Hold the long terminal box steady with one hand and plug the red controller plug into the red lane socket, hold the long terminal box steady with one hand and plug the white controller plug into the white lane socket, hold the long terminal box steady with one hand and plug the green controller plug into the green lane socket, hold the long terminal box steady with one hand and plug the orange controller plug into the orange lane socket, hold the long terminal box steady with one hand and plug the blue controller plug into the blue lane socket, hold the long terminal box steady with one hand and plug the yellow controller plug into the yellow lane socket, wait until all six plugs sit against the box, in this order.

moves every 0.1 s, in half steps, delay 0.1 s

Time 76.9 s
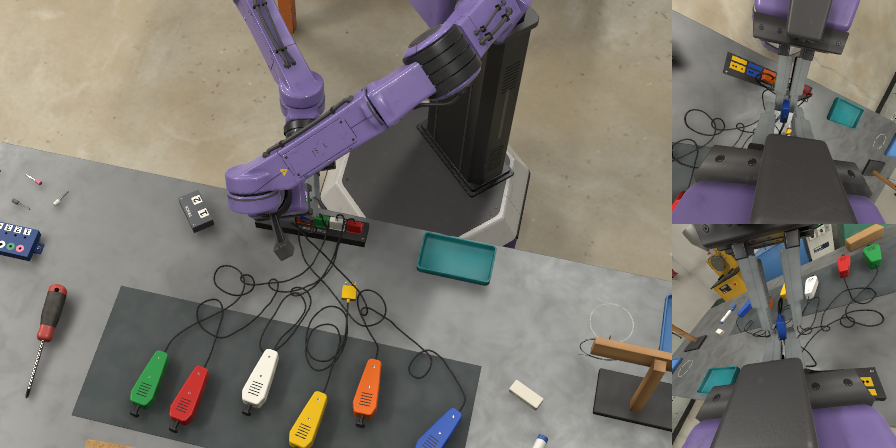C561 R477913487504526404404529504009e446874614 L475908486529590532596471495026e529825499

hold
hold
hold
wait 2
R501500502498500501521
hold
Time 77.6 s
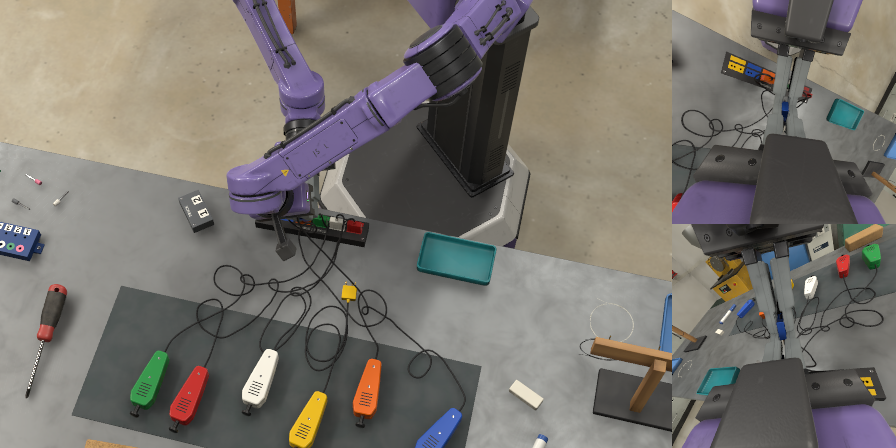C561 R477913487504526404404529504009e446874614 L476909486529590532595471496009e530824499

hold
hold
R500498506 L498496501
R497494515 L496490501
R492490533500500497500 L491484511498496501500
R485486556500502494500 L482482529496490501500
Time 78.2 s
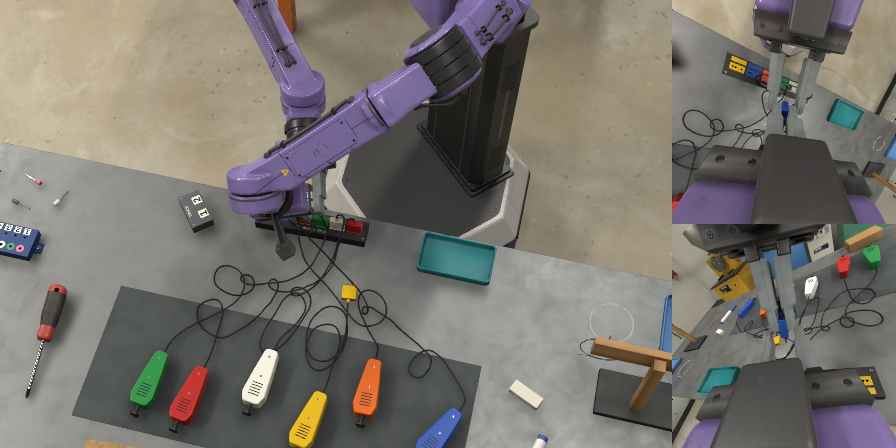C561 R477913487504526403404529504030e445874615 L475909486529590532596471496009e530824499

R469486572503512476493 L477488547489472502500
R456490578509526450500 L476500558480446501500
R441502572515538423488e458514568 L477514559472424501500
R431516560519546406500 L480526557467410502500
R427536544520550398489 L482536550466404503500
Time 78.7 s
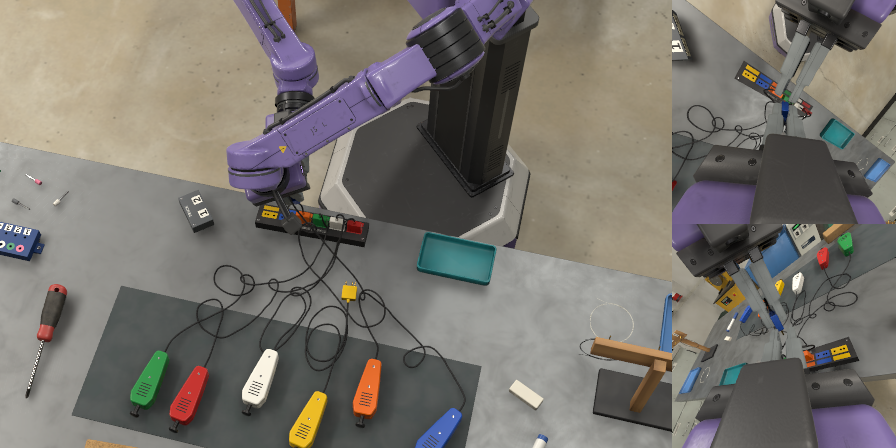C561 R471911499500528404411545513011e436873626 L472907494522593530594472517009e531818503

R429554528519552394500 L484544546466402503500
R441566509519552396500e510552518 L486548533464402502500
R458570494518548405500e521552497 L490548522464402502500
R478562487515538426500 L494542508467412502500
R491546487509524452500 L498532501473428502500
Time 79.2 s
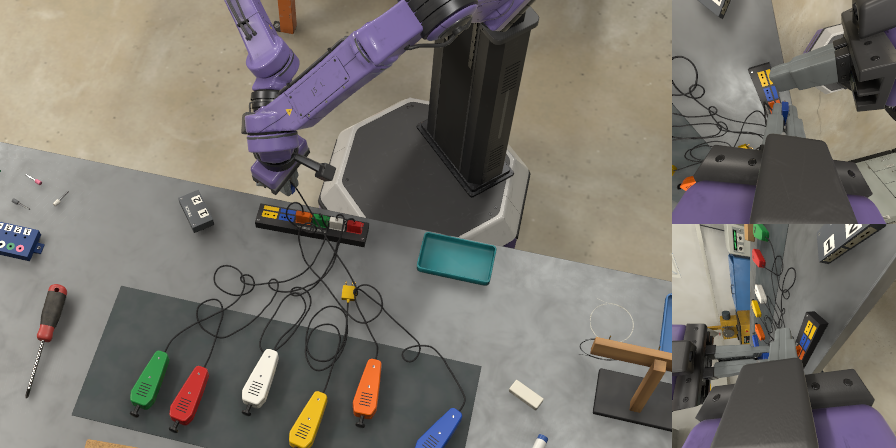C561 R457922506493546412480586547000e435882633 L468916504504599512554488583009e526807515

R495528491 L500520497481452503500
L499508498489474502500
hold
R500502500 L500500500
hold
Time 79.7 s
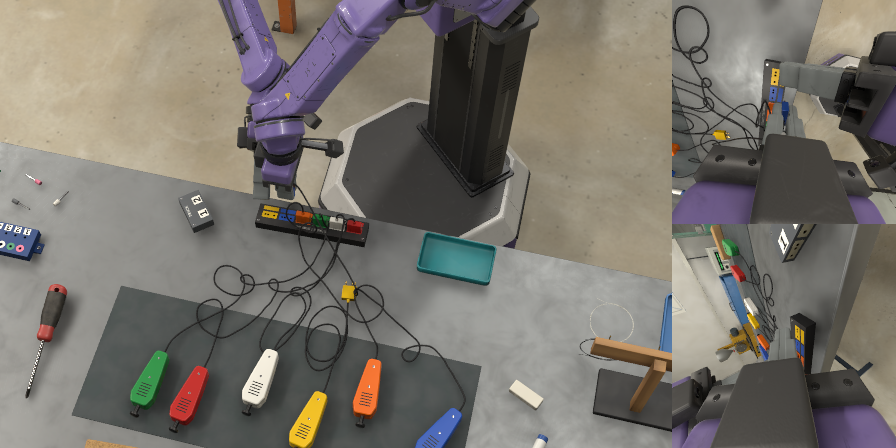C561 R456928504494551414503586551000e438886631 L467921504500600500523500597009e520804525

hold
R502502499 L500502500
R500510494502500499500 L498512501
R499522490 L498524501
R499526490 L500534500
R499524493 L500538500
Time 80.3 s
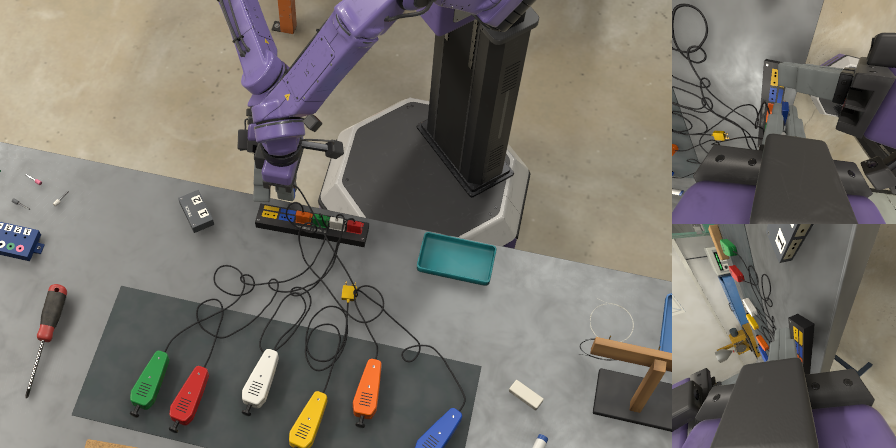C561 R456929504494551414503586551000e438886630 L468922504500600500523500597009e519805525

R500516497 L502532499
R499512498 L500524500
R500510500 L500514497
R500510500 L499508493
L497504484
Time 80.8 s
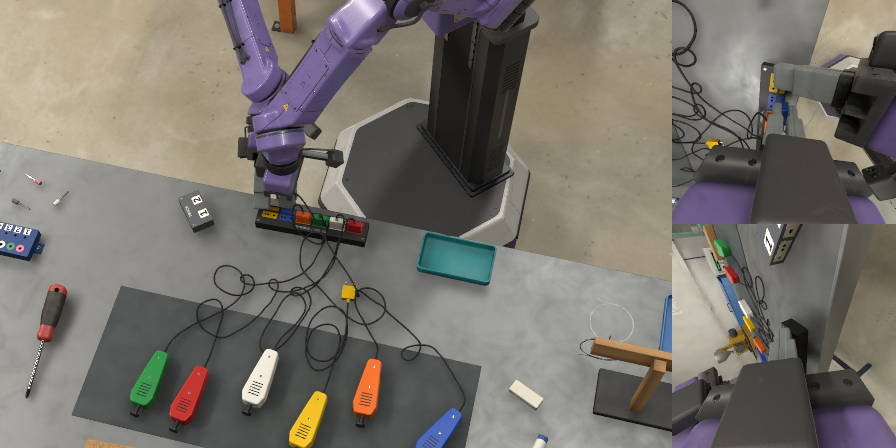C561 R456933502494552415504586551000e440888629 L467929503500600500523500597009e516808523

L496502477
L494500471
L494500471
L493500474
L496500480
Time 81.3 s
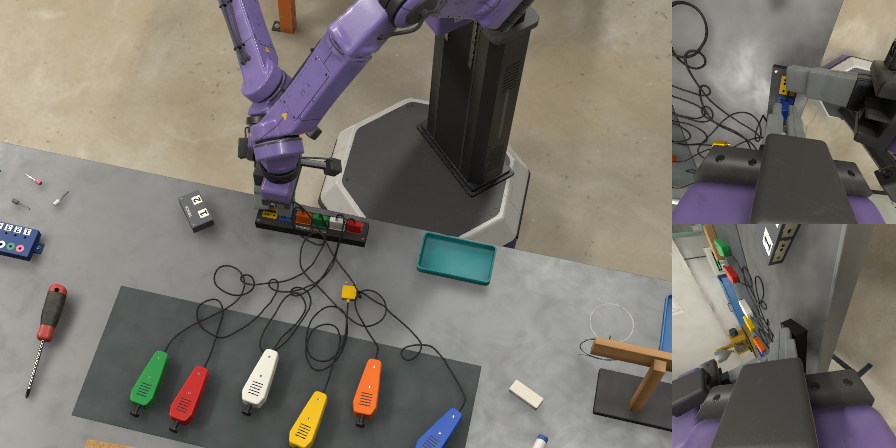C561 R456933502494551414504586551000e440888629 L466929499500600500523500597009e516810521

L498498489
L500496500
L502496509
L502498514
L502500511
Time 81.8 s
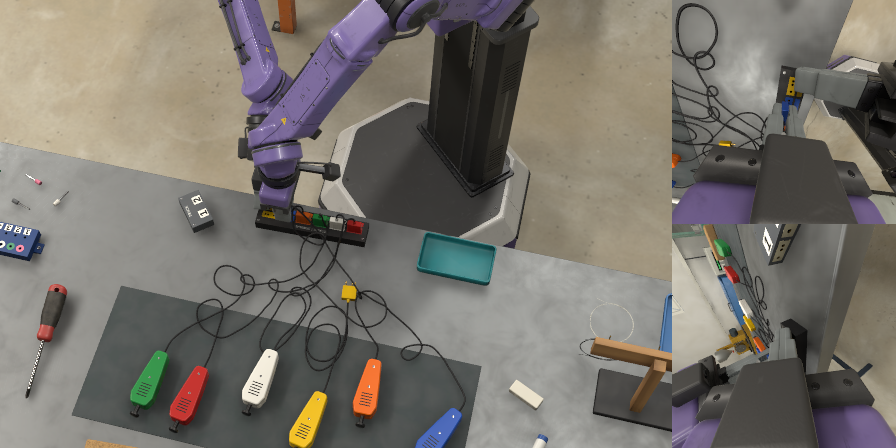C561 R456933502494551414504586551000e440888629 L466929497500600499523500597009e516810520

hold
hold
hold
hold
L500500500503498500500
L500502500
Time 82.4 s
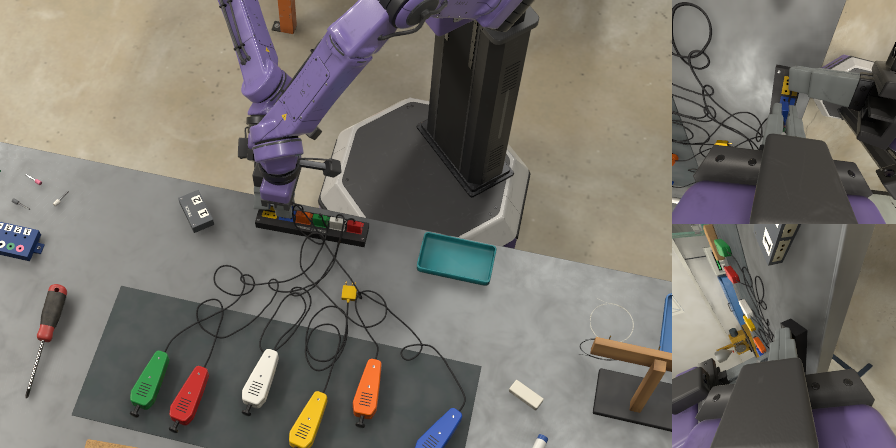C561 R456933502494551414504586551000e440888629 L466929499500600500523500597009e516810521

L500506500
L500508500
L500510500
L500512500
L502516499
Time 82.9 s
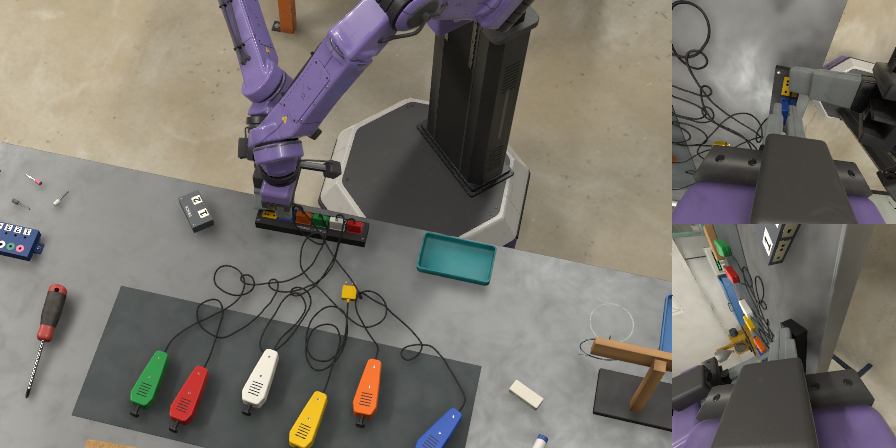C561 R456933502494551414504586551000e440888629 L466929499500600500522500598009e516811520

L500518500
L500520500
L500520500
L500522500
L500522500
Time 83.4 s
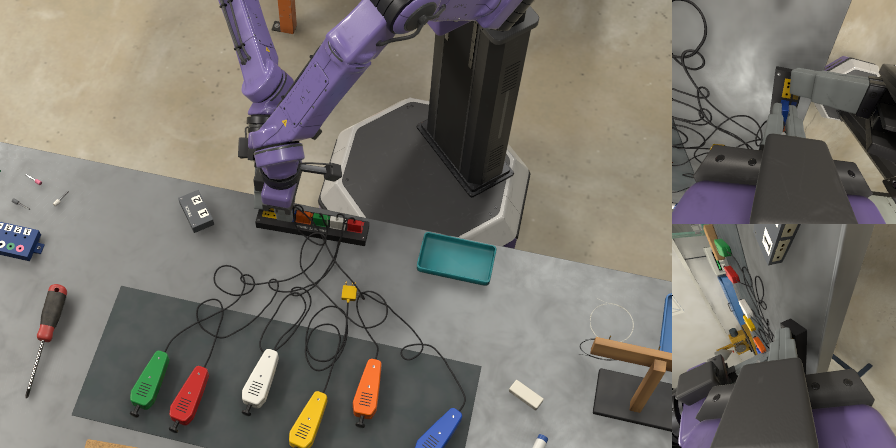C561 R456933502494551414504586551000e440888629 L466932499500600500521500598009e515812520

L500522500
R497502497500500500500 L497502497500500500500
L499502498
hold
hold
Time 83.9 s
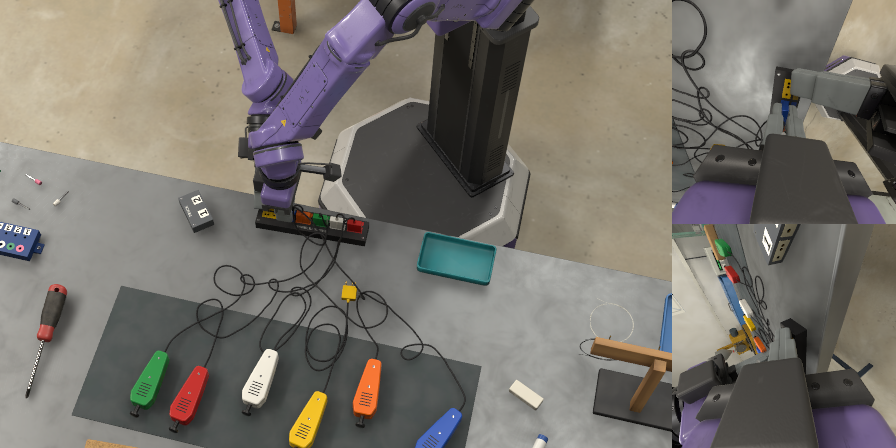C561 R456933502494551414504586551000e440888629 L466932499500600500521500598009e515812520

hold
hold
L500502500503502500514
L501502502
hold
L500494500
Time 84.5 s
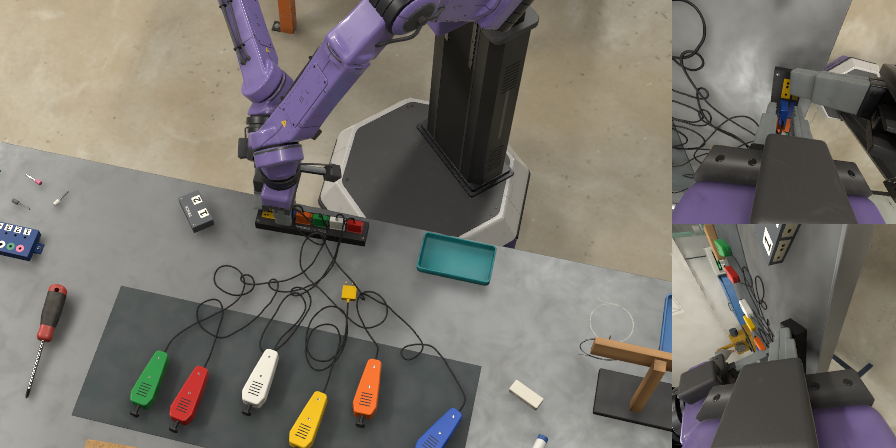C561 R456933502494551414504586551000e440888629 L466932499500600501522499598023e515812520

L500482500
R501488507 L502458499
R504464517500500500514 L503432495
R515432529496496501507 L514414480500492500500
R530408540490490504503 L530408461500480500505
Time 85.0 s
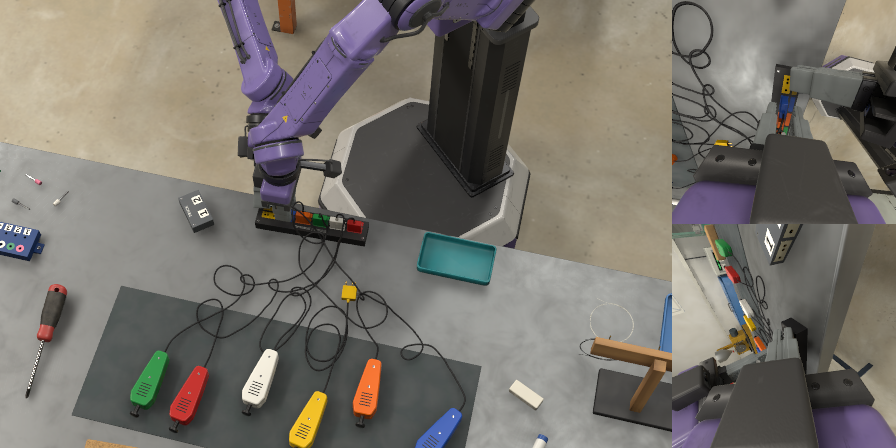C561 R456931503494551414504586551014e439887630 L467926498500600501522499598023e518809521

R544392544482484507500e465478549 L546422437500458500500
R556388547477480507503 L558446418500434500506
R557402538475478508500 L566474405500414500500
R550422531477478507500 L569496400500404500505
R535448520481484506500 L569516400499400498500
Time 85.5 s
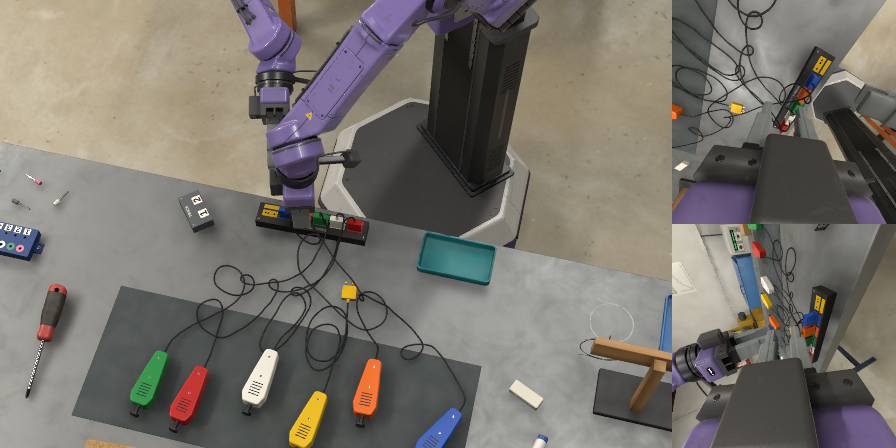C561 R464911512501541409495591540020e432883640 L476912486499600501489499599034e528802521

L569532403499398498505
L565548410499398498500
L558562418500398500500
R500498500500498500500 L546568434500400500500
L533568453499402498500
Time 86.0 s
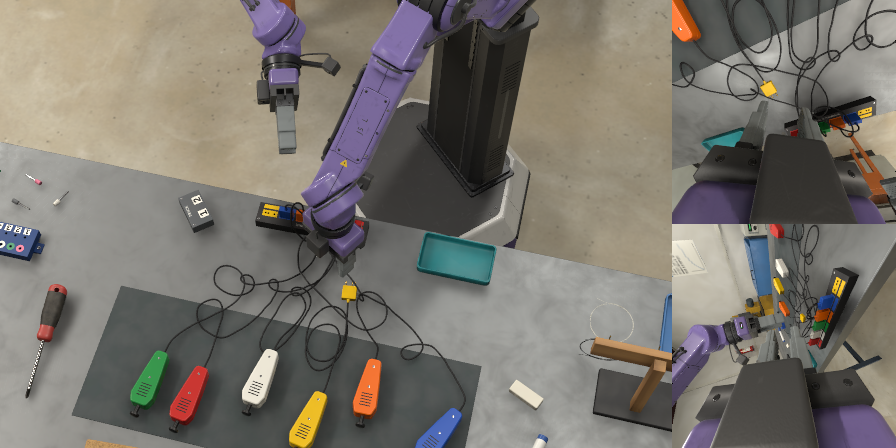C561 R469905514507533406491594532020e431883643 L490919466499600501425499566044e526807515

L519558473497416500500
L511544488497434500500
L503526495498458501500
hold
hold
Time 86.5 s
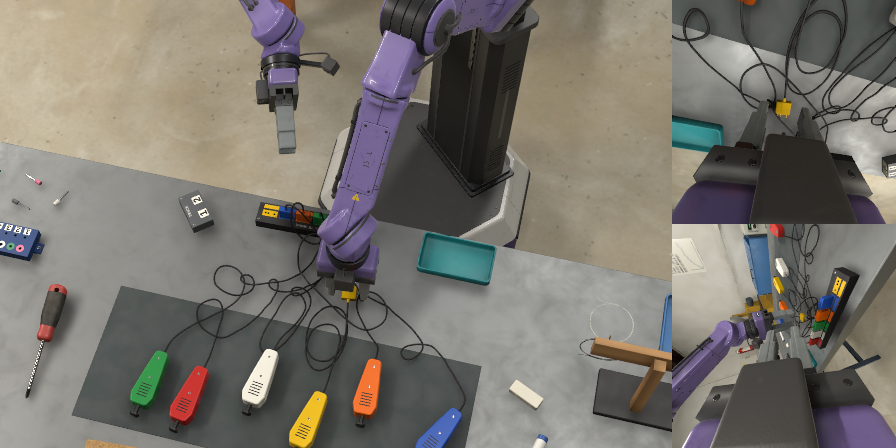C561 R469905514508533406490594533020e431882643 L494930460499600500401499516044e521815512

hold
hold
L497516500499502498487
L496530498
L496542498500504497500
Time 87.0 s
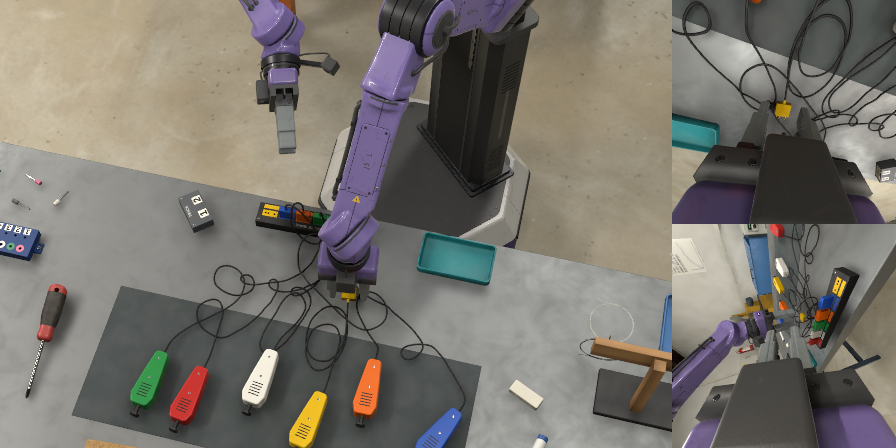C561 R469905514508533406490594533020e431882643 L494931459499600500401499513031e520816512

L497540497
L499532498
L500522500
L500512500
hold
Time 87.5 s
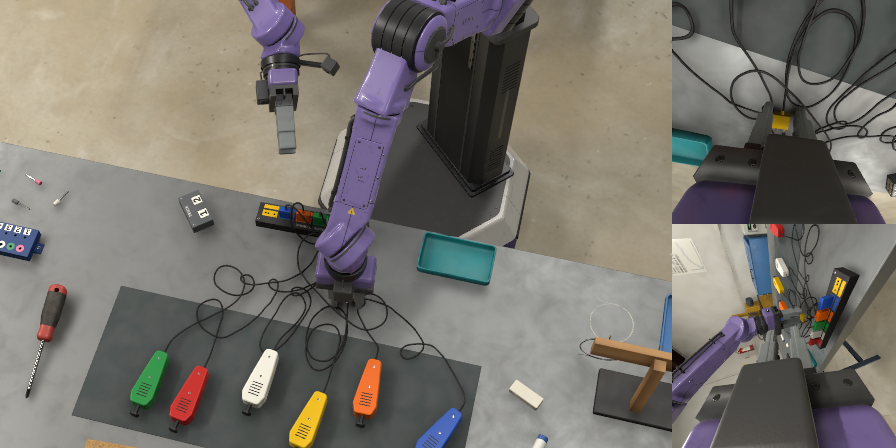C561 R469905514508533406490594533020e431882643 L493938459500600500401500514031e518821509

hold
hold
L500506500501500502490
L500506500501500502490
L500506500501500502476
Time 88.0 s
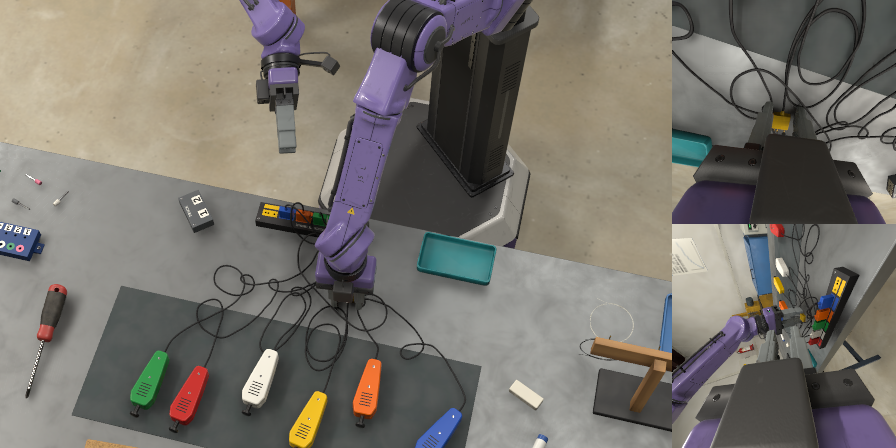C561 R469904514508533406490594532020e431882643 L494939459501600500401501514024e518821509

L500506500
hold
hold
R500498494 L497486503498502501500
R504492489 L491460508500506503500
R507486481497500500500 L474424522504526507500
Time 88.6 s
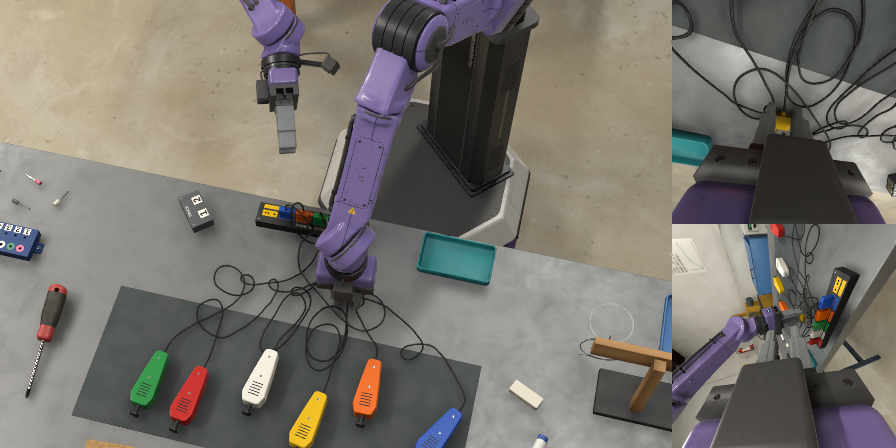C561 R469904514508533406490594533020e431882643 L493938459500600500401500515024e518821509

R507480475 L458394540509550511500
R511480470496500501500 L440382560512574514500
R510482465496500501500 L430384572513590518500
R508488461496500501500 L419392581514598519500
R506492461 L413402586516602521500
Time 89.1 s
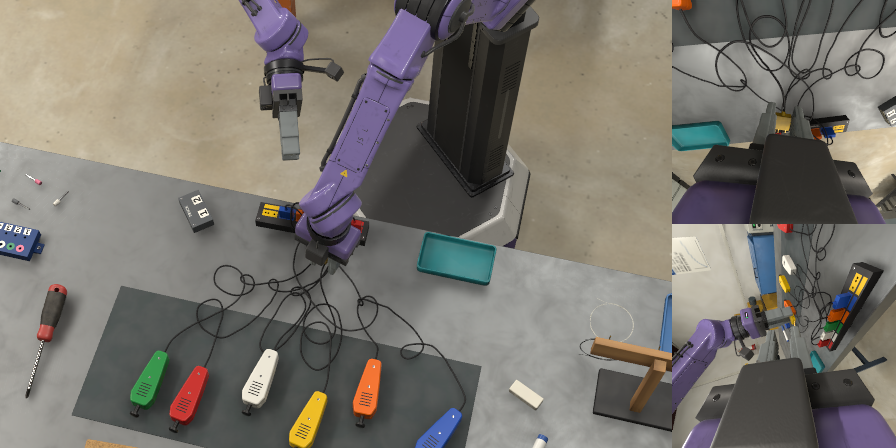C561 R470901508508531405490595530020e433881638 L483917469492599507417490554024e526808514

R506496461496500498500e521512469 L411416590516604521500
R506500461496500498500 L417434588516602521500
R506504461 L435462572514586519500
R504506459497500500500 L457486551512568514500
R505510456 L477500528508542509500
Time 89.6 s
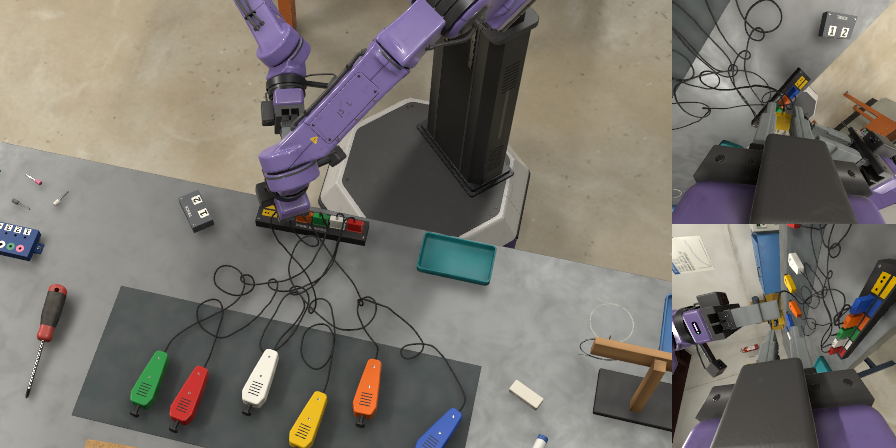C561 R472900500508529405490596528020e436882631 L466903486490597524473474593024e532806513

R505514454 L489502512
R503514458
R504510465
R503506473
R503504482
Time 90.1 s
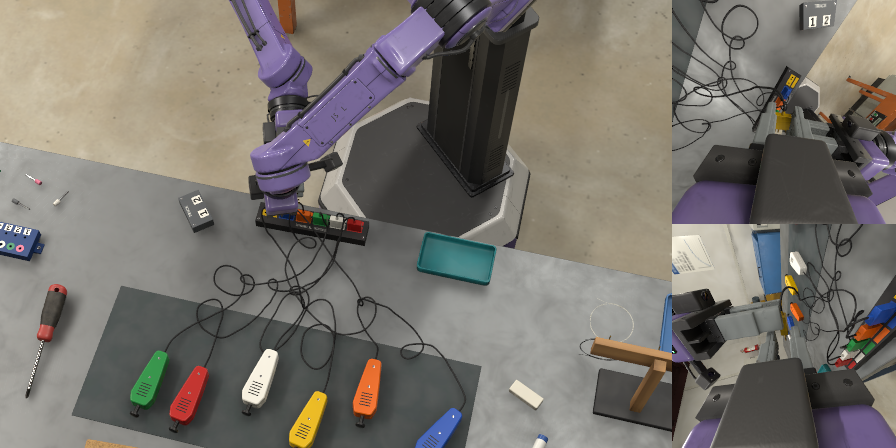C561 R472903491508528404490596527020e441883623 L465903488490596528486471595024e532808510

R499504490
R499502496500500500480
hold
hold
hold
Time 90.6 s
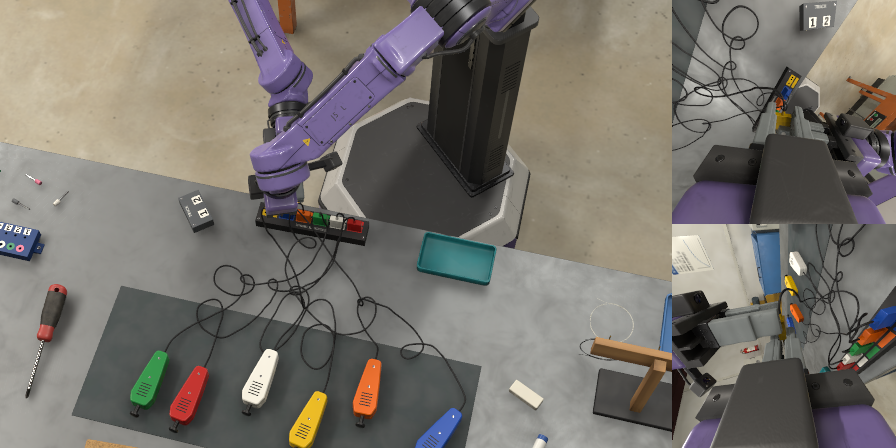C561 R472904489508528404491596528009e443882621 L464903488490596527486471595024e532808511

R500498500498500501500
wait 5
L501502502500500500514
L501502502500500500511
R501500502
hold
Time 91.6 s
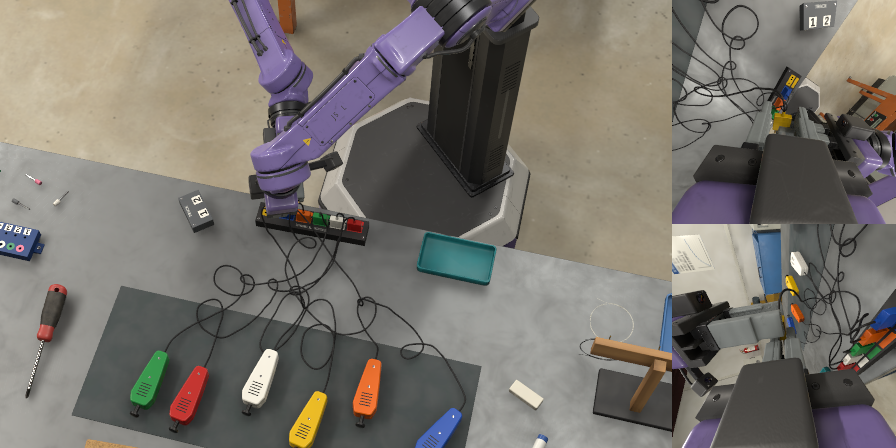C561 R472903489508528404490596527009e443882621 L465903488490596527486472595035e532808511

L500490497
L502476493
R500500500 L504460489
L505448485
R498502501501500510500 L504448486499492496500
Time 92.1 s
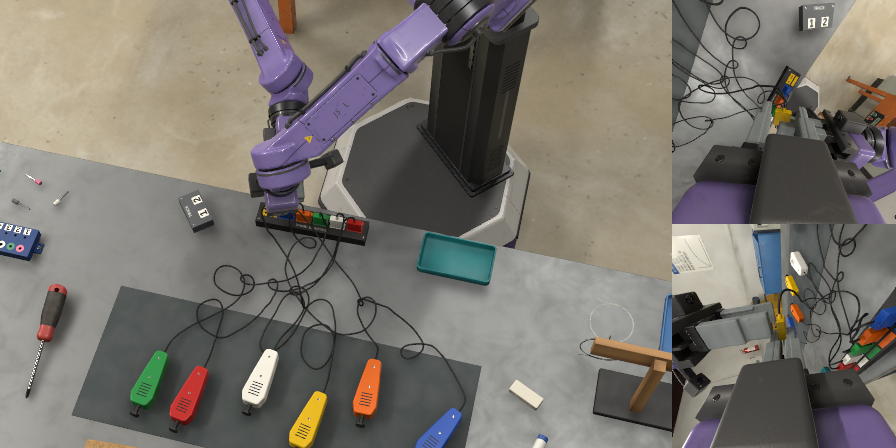C561 R472904489508528404490596527009e443883621 L465899487490596527486471595035e533807511

R496506501501498528500 L499462490499478487500
R491514502501498552500 L495480497497456476500
R486520502502496578500e499476487 L491496502493432464500
R481524503502496597500 L490506506492416457500
R480524504502496607500 L491510508491408453500
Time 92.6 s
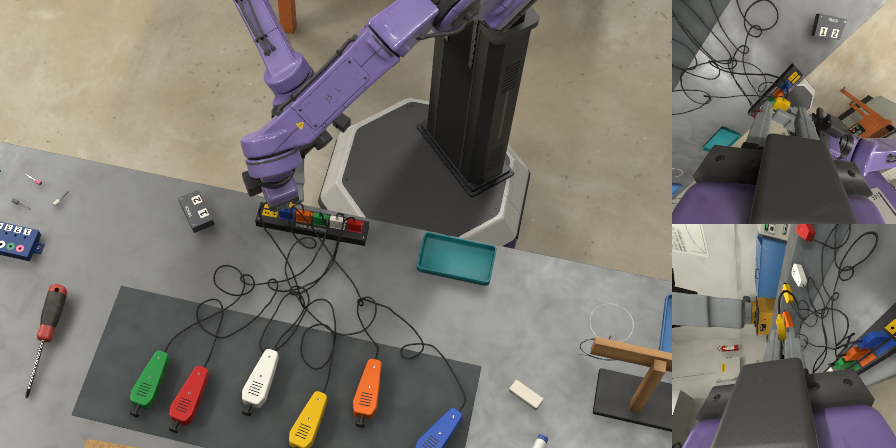C561 R471906489500530405460587527009e443880620 L464893486497597523457478587035e530804516

R481524506502496609500 L491512508489406451500
R483524504503496611500e510460472 L494514508489406451500
R483522502503496601500e513468475 L497520508490414455500
R486516502502496585500 L499526508491428463500
R490510501501498560500 L504534510495450473500
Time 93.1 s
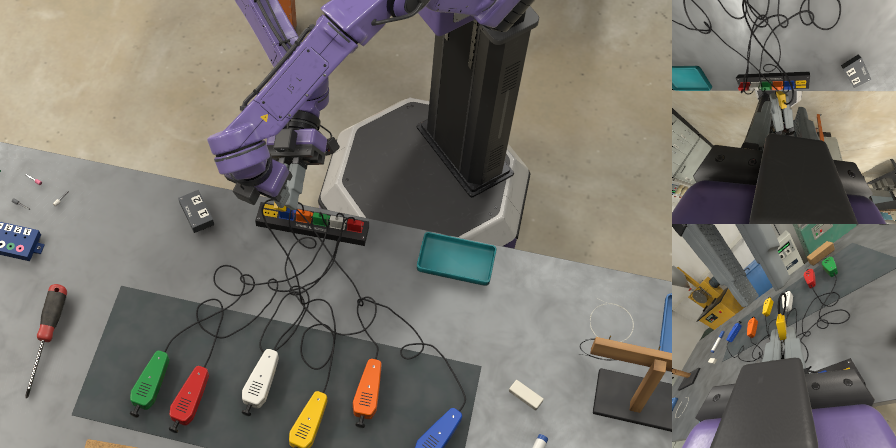C561 R467911490482524405410534526009e444872616 L463896487516596521409506542035e514809525

R496504501 L508542512498472486500
L510546512499488493491
L510544512
L509536511
R501500502500500500500 L507528508
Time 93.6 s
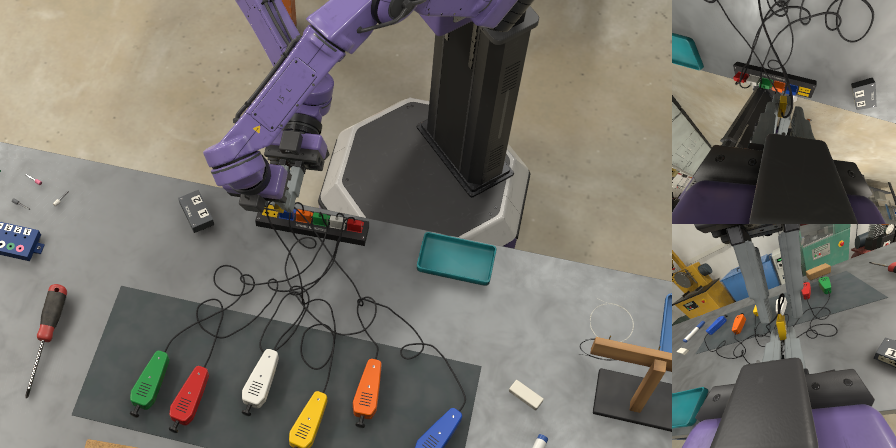C561 R466912490478521405404515525009e445870613 L465905490522595523405516526026e509813526

L504518505
hold
R500500500 L501502502500500503474
hold
hold
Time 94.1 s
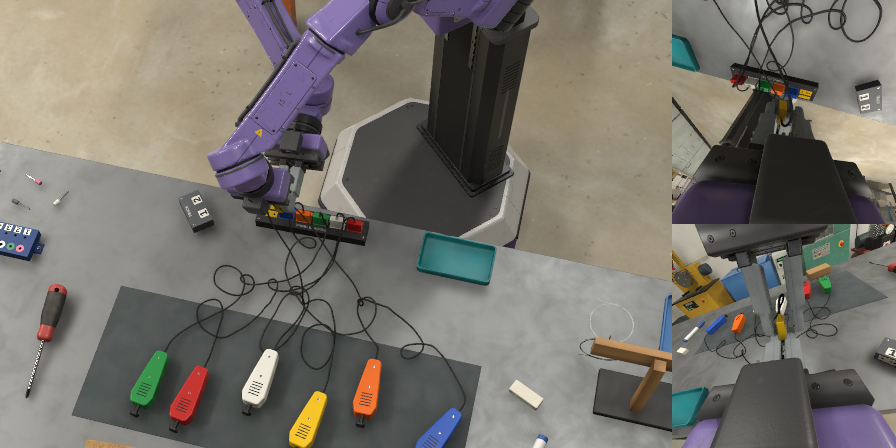C561 R466912490478521405404515525009e445870613 L465908490521595523405515526026e508814526

L500500500500500500500
hold
hold
hold
hold
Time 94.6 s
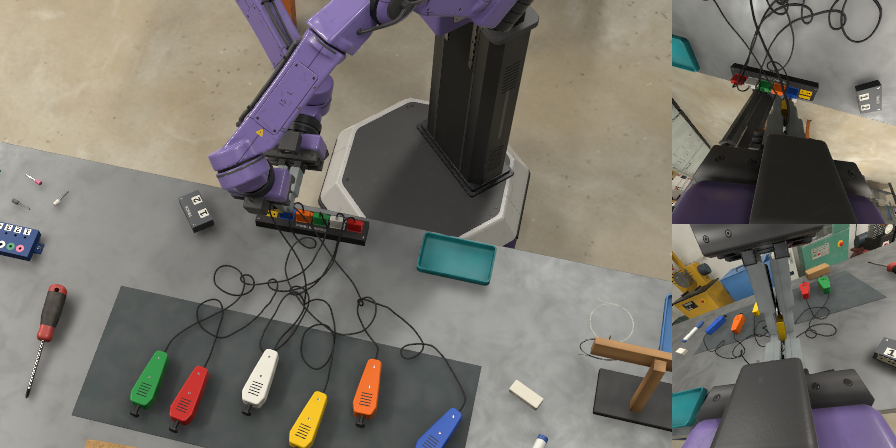C561 R466912490478521405405515526009e445870613 L465908490521595523405515526009e509814526

hold
hold
R503498500500498500521
hold
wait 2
R500500506 L498496501
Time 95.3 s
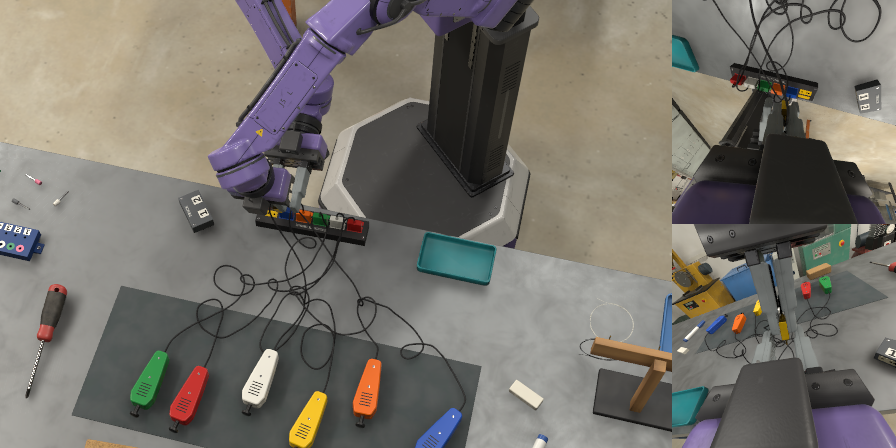C561 R466912490478521405404515525030e445870613 L465908490521595523405515526009e509814526

R502498514 L498488501
R502496530499502498500 L494484511500504500500
R501494550499504493500 L491484526500514503500
R493500565499510474493 L490494543499536508500
R482506571498522443500e459522557 L489508552499564514500
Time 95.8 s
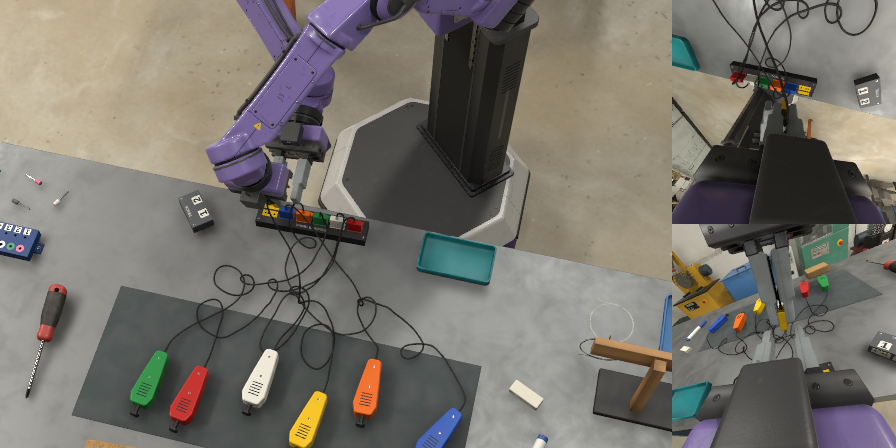C561 R466912495478521405405518526030e443869616 L464906492521595522406514530009e509813527

R470518569498534412483e463544564 L491522553499588520500
R457532561498542391500e471562567 L491534548498604523500
R451544545498544382489e483568563 L491542542498612525500
R447556527497546381500e496574554 L492548536500616527500
R453560509497544384500e509572537 L491552529500616527500
